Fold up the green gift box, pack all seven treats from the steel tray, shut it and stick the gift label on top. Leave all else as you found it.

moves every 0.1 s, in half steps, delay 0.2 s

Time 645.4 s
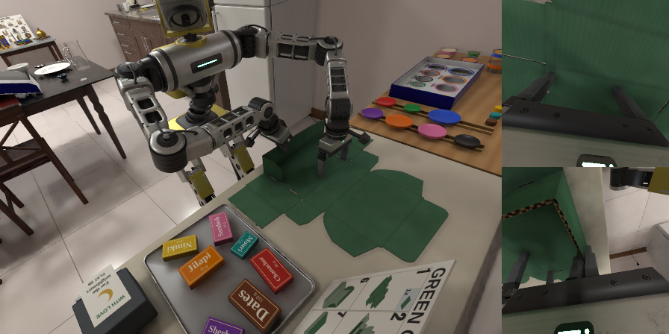C540 R516639442532591528434500575003e444588380 L556650426501600499424500435110e561576495

R502502499 L500442508501496504465
R506502507 L506412521498476507500
R510502514 L507422548502454514500
R513502517 L510444570501444518500
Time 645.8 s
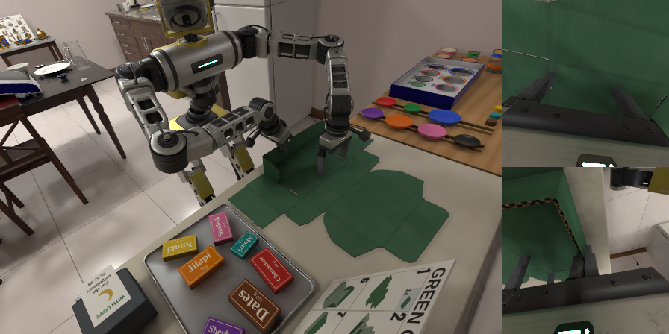C540 R517639441532591528434500575003e444588380 L556641427499600500427499432092e563571500

R511502518 L509462583502440520500
R506502513 L511470588502438520500
L509472589502438520500
L503476591502440520500
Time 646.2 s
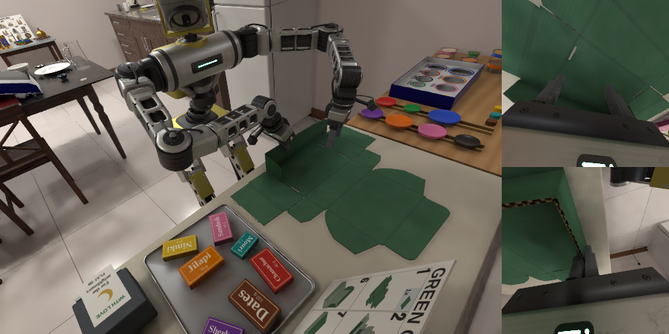C540 R519639445532591528434500575003e447588382 L558630443486599497463492407075e564568520

L497480592504440520500
L486490591504438520500
L475498588502438520500
L466504587502440520500
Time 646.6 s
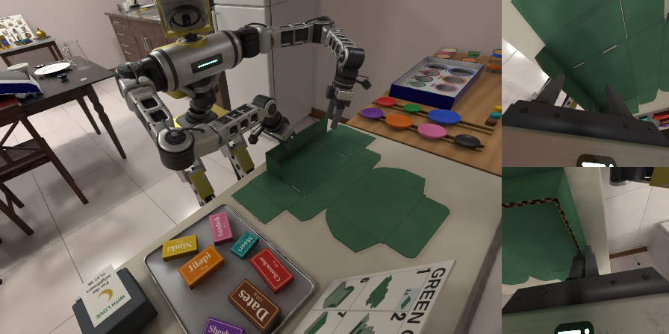C540 R519639445532591528434500575003e447588382 L558624464475596489511491401075e558567544

L460510584501442518500
L456512585502450516500
L457512581502460514500e420494583
L473508549500478508500e449500548
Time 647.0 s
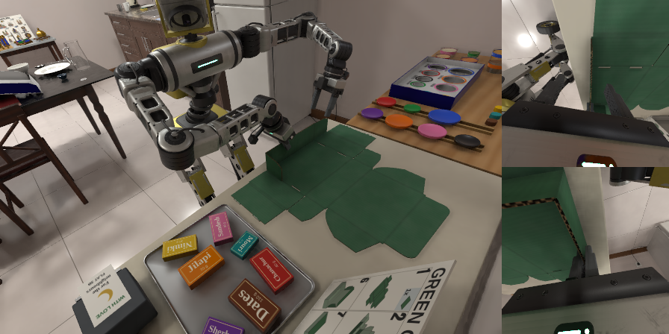C540 R519639445532591528434500575003e447588382 L549626485469592475558497419075e543566567

Le485502515
R502502499
hold
hold
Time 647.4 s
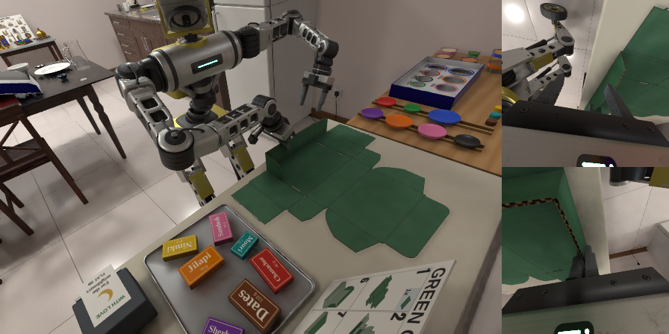C540 R519639445532591528434500575003e447588382 L545627491469591472566499425075e536566573

hold
hold
L502500501
hold
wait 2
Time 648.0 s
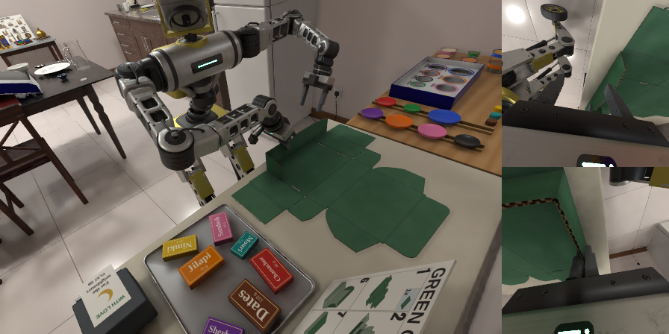C540 R519639445532591528434500575003e447588382 L546627492468591472566500425075e536566573

L501526498
L503550495
L505558495
L510552491
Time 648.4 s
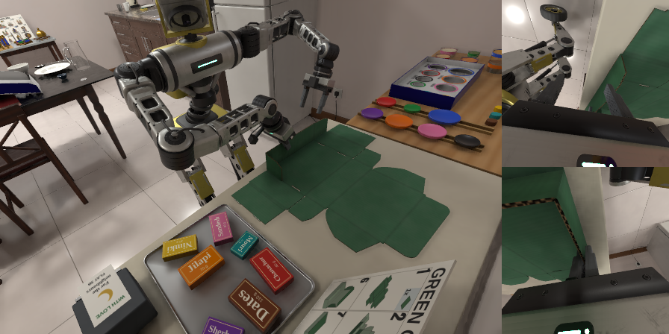C540 R519639445532591528434500575003e447588382 L546632491468591472566500425075e538566572

L525532464
L542510436
L535500432
L516500439
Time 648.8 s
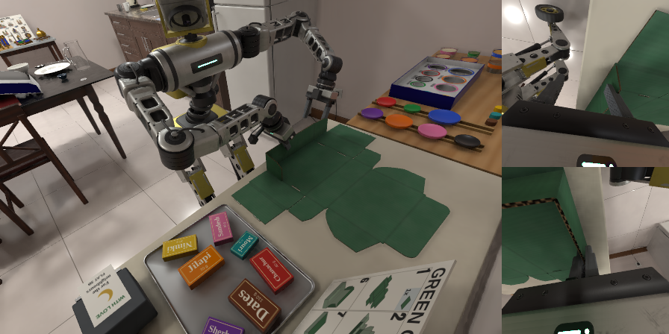C540 R519639445532591528434500575003e447588382 L551640483468591472566500425075e546567563

L498498442
L482498443
L465500450
L455500459
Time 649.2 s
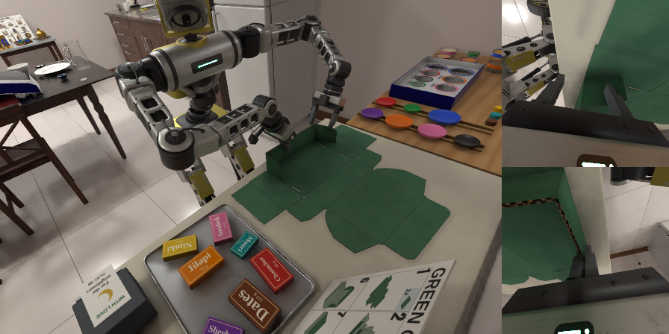C540 R520639445532591527435501576003e447588382 L551639470468591472566500425075e554569553

L456500469
L463500479500500500485e510498483
L474500489e507492488
L486500494500500500460e503498495
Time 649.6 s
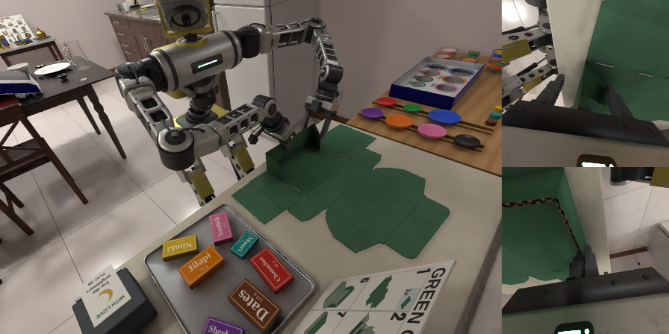C540 R519639445532591528434501575003e447588382 L542640463469591472566500425075e557570548

hold
hold
hold
L498500501500502500478
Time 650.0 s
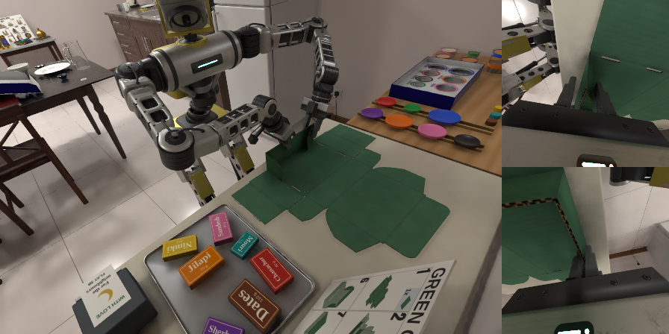C540 R519639445532591528434500575003e447588382 L540639462469591472566500425035e557570547

hold
L496500499501500502540
L491500505501500502540
R500502500498500499500 L487498512500500500540
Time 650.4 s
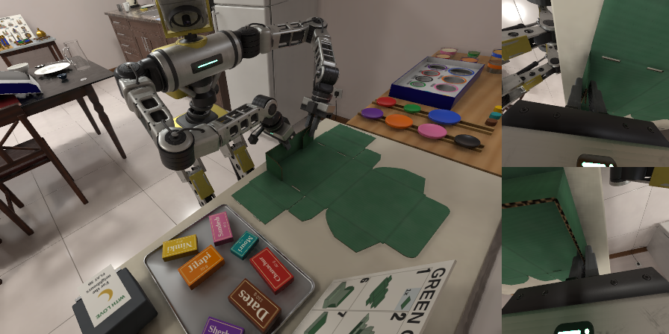C540 R519639445532591528434500575003e447588382 L540639462468591473566500425031e557570547

R495504504484502488500 L491482505500500500522
R492504509470502475500 L498460492
R489506512462500469500 L503432489
R489506512465500471500 L510418493499502498500
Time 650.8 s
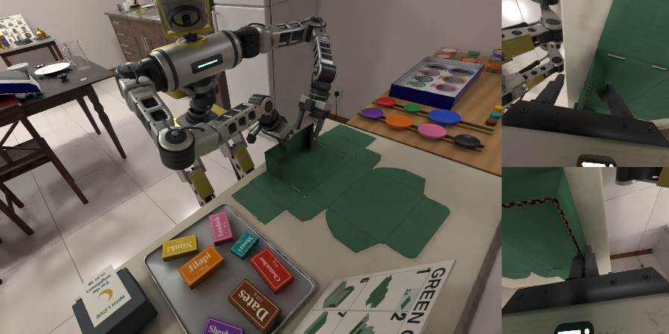C540 R518639446542589517436516575003e448588382 L538635463468591473566500425076e556569548

R492504509481500483500 L534438488498516494500
R499502504495498495532 L557468480497532490500
R502502499 L566488477499546488500
R499496502 L564498478498554484500e522494446
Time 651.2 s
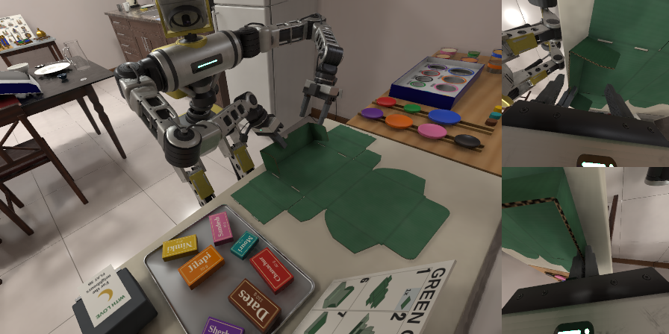C540 R517640448554584502440538570003e451589384 L545622460469592475556497417075e558566545

R491460511e502496499 L562504478497556482500e518490447
R484422517500498500500e516458498 L562504478496556480500
R480412504495486505500 L562506478496556480500
R483420484490470509500 L560512477497556482535
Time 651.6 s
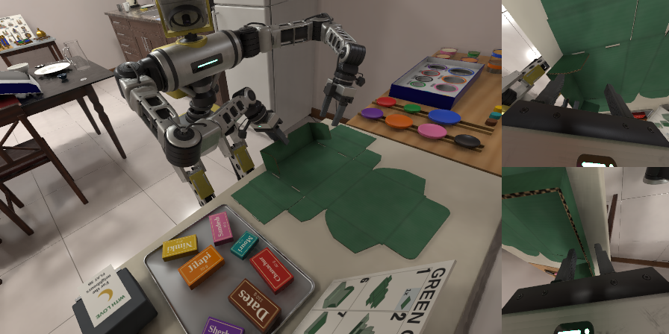C540 R514629450554584503437538568035e452585384 L561622454473596487510489401075e562565534

R492452448487456512500 L556520471497556482500
R499482417484448515500 L554526470496558480500
R504498403484446515500 L549532467496558480500
R506504403484444515500 L543536467496556480500
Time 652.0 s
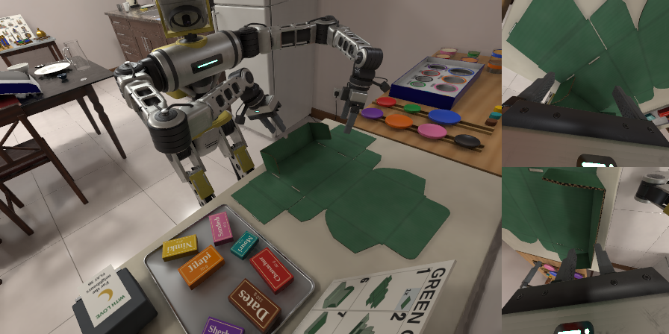C540 R513620439545589509418537544035e445571377 L572626449481598494471489405110e564566522

R506506403484444515500 L541542468496556480500
R506506403484444515540 L540544466497554482500
R506508405482444516540 L541550461498540486500
R509512406482444516540 L543550461498524492500
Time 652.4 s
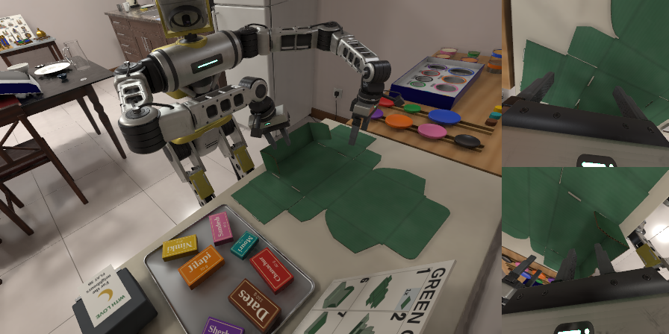C540 R514621415527595513404528496035e436567372 L583636440494600497430494429110e564569511

R517526412482444516540 L528534475499512496500
R527540420482444516540
R534552430482444516540
R538560437483448513540
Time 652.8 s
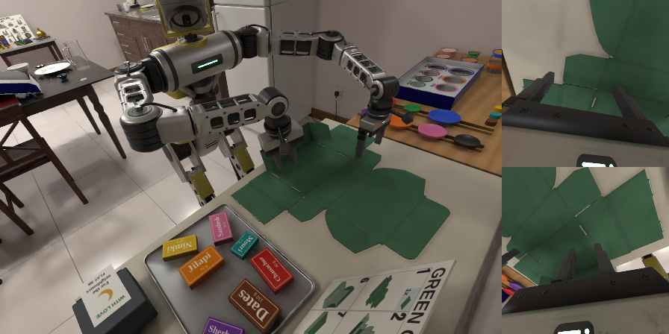C540 R518627398512599510410515458049e441568374 L587642436496600497424496435110e563573503

R541566440488464510535
R540562443493484504500
R524540466
R509514489498498499500
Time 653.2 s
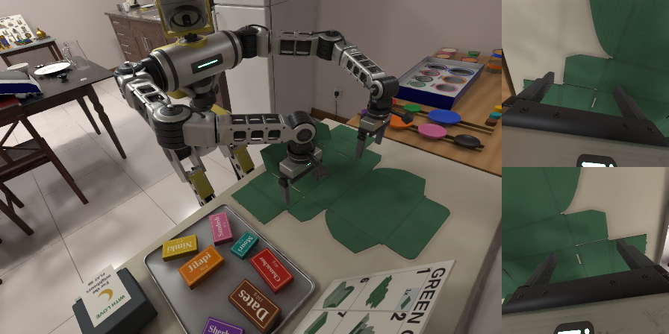C540 R526640384503600504424505435110e453574383 L587642436497600497425496434110e563573504

hold
hold
hold
hold
R499500502
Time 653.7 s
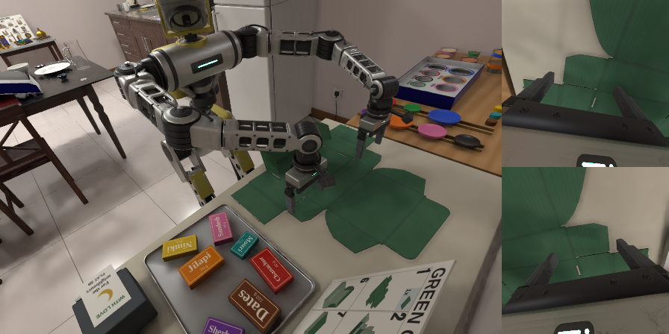C540 R527642383503600503425504434110e454575384 L587642436497600497425496434110e563573504

hold
hold
hold
R500526500500502500500 L498526494
R501550502 L498550492500502500500
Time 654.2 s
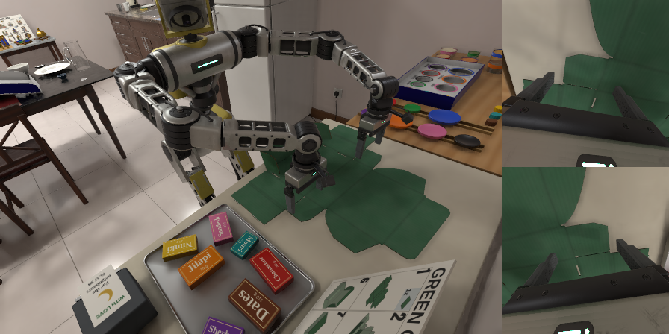C540 R527642383503600503425504434110e454575383 L587642436497600497425496434110e563573504

R501546502 L498546494
R503524503 L496524495
R509510510 L491510492
R516504514 L486506487
